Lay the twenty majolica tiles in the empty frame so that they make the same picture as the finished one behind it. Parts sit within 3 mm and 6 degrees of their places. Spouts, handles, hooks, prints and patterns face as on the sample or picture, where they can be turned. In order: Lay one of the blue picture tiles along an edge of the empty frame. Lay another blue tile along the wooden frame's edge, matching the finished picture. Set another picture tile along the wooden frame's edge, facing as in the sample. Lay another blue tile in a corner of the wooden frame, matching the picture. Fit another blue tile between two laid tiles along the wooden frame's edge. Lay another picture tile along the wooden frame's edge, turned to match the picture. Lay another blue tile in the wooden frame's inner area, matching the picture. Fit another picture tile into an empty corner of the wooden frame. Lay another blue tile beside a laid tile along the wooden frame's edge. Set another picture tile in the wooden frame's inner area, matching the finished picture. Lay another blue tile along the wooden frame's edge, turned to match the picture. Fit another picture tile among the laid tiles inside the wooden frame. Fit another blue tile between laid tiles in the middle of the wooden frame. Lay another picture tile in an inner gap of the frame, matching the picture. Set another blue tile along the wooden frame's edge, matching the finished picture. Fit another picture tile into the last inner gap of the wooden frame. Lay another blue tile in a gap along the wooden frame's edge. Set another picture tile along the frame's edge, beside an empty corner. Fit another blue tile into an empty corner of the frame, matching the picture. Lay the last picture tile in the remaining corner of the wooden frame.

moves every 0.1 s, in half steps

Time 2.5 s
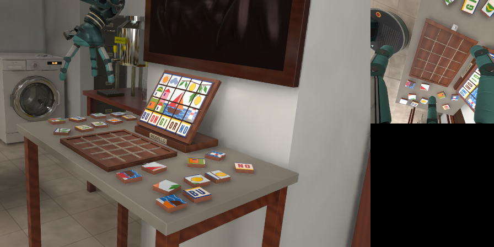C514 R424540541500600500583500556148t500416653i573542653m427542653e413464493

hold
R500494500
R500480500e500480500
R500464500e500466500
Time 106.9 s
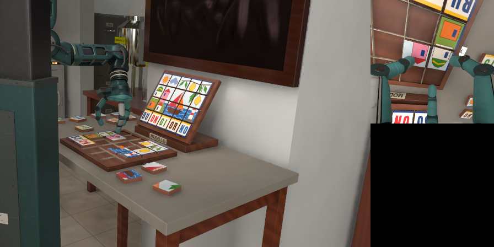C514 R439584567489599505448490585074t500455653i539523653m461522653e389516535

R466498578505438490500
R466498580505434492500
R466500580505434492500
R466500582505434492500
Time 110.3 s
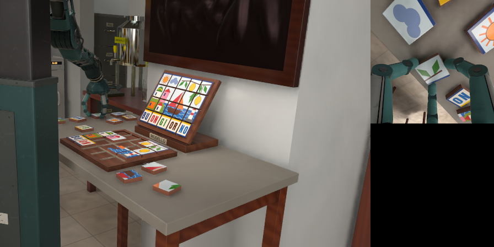C514 R406595646500600500466500406057t500462652i530517652m467519652e396511569

Ri489494496m513492496
R500498500
R500482500
R500466498500502500500
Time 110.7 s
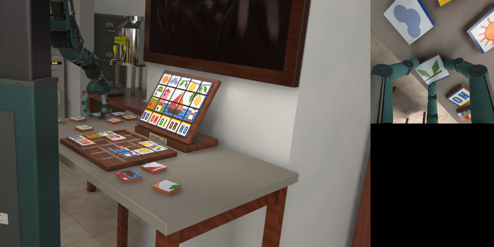C514 R406594646500600500466500406055t500463652i528516651m468519652e396511568

R507464488500510500500
R514468477500522500500
R521474463500536500500
R528478450500546500500
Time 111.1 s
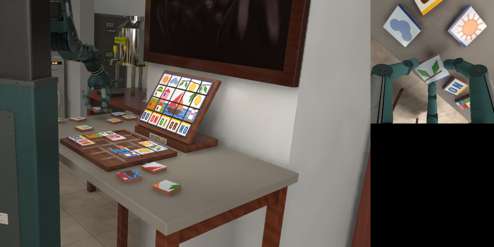C514 R408587641500600500451500413055t500463652i528516651m468519652e395513561

R535486438500554500500
R537492433498562500500
R539496431498566500500
R539498431500566498500
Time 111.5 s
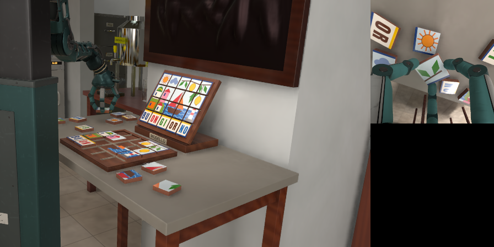C514 R416584627500600500418500443055t500463652i528516651m468519652e395515552

R539500429500566498500
R539500429498566498500
R539500429498566498500
R539500429500566498500
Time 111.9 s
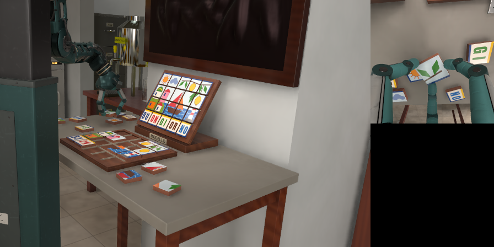C514 R425584611501600500400501491055t500463652i528516651m468519652e395516545

R539500429500566498500
R539500429500566498500
R539500431500566498500
R539502431500566498500
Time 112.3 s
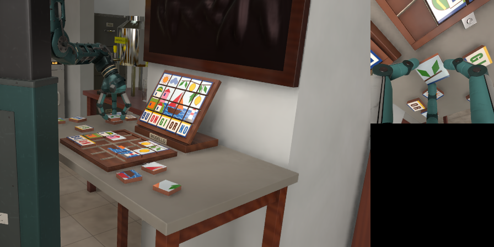C514 R434584595503600501409502541055t500463652i528516651m468519652e394516540

R543502433500566498500
R543500435500566498500
R545500435500566496500i491494497m512492496
R547500437502566496500i491494497m512492496
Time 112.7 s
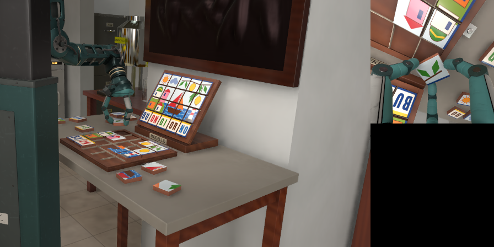C514 R444584580504600500441502580055t500463652i528516651m468519652e395516540

R547500437502566496500i491494497m512491496
R549502439502566496500t500510497i491494497m512491496
R551504442502566496500i491494497m512491496
R549504441502564496500i491494497m512491496
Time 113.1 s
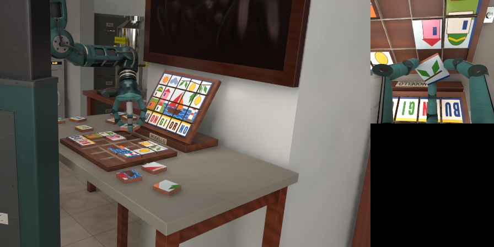C514 R454585566507600500488500599055t500463652i528516651m468519652e398516542

R544504447502558496500i491494497m512491496
R535506457502548498500i491494497m512491496
R524508468502534498500i491494498m512491497
R517506481502522498500i491494498m512491497
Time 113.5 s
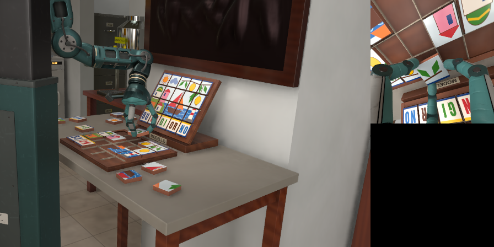C514 R462586556508600500525498597055t500463652i528516651m468519652e404516544

R509502491500512498500i491494497m512491496
Ri491494497m512491496
Ri491494497m512491496
Ri491494497m512491496
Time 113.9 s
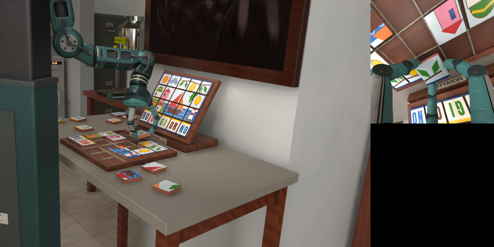C514 R464587555509600500530498595055t500463652i528516652m468519652e405515544

R500502500i491494497m512491496
R498512500i491494497m512491496
R498522502500498500500i491494497m512491496
R498522502i491494497m511491496
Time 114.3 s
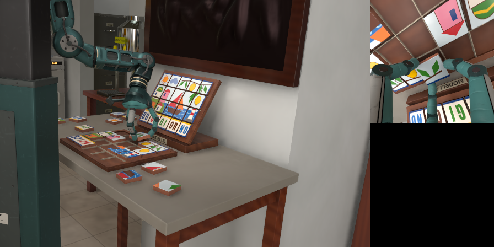C514 R463589555509600499529498596055t500463652i528516652m468519652e406515544

R498516500i491494497m511491496
R496508500i491494497m511491496
R494502500t500508498i494495497m509493497
R496504500502500506500t500503499i498498499m503498499
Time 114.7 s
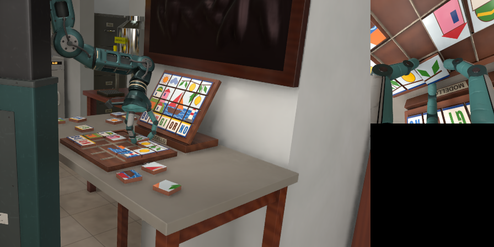C514 R463592555509600499529498596055t500463652i528516652m468519652e405515544

R500506500503500510500t500499500i501500500m499500500
R502504500t500499500i501501500
Rt500498500i502501500m499501500
Rt500498500i502501500m498501500
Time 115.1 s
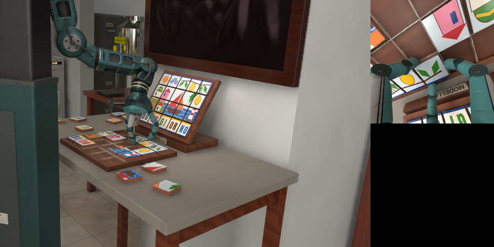C514 R463592555505600501529498596059t500461652i530517652m466520652e408515545

Rt500496500i505503500m496502500
Rt500496500i506504500m496502500
R500500500500500502500t500498500m498501500
hold
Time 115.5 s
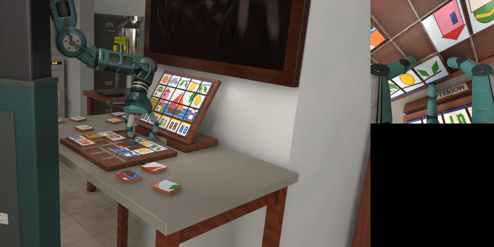C514 R462592555504600501529498596068t500457652i536521652m463521652e408515545

R500500500500500500500
R500496500
R500478500
R500460496
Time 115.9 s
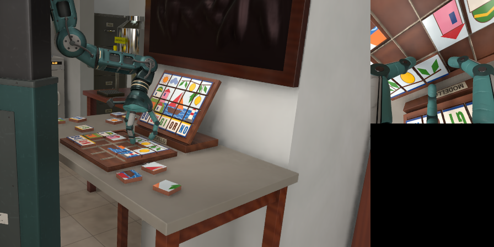C514 R463590555504600501529498596069t500457652i537521652m463521652e407515545

R505466482500496500500
R513480463500490502500t500497500i503502500m498501500
R521490439498486502500
R528494420498482502500
